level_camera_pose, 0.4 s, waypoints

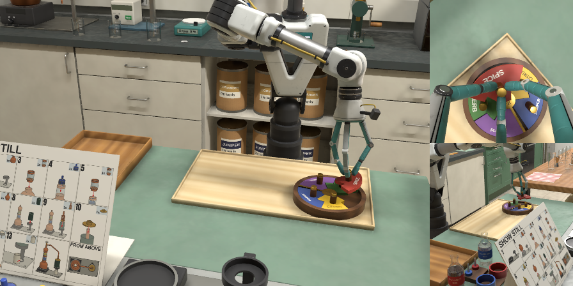R 371 644 1159, 4 97 -23, -100 2 -9, 14, tips 0 -14 199, 11 6 200, -12 7 199. Camera 1516, 0 43 90, 100 -1 0
R593661540504597477400502491014t500500500i500500500m500500500

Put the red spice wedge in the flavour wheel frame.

R594668539504597476400503494000t500504499i496497499m505497498
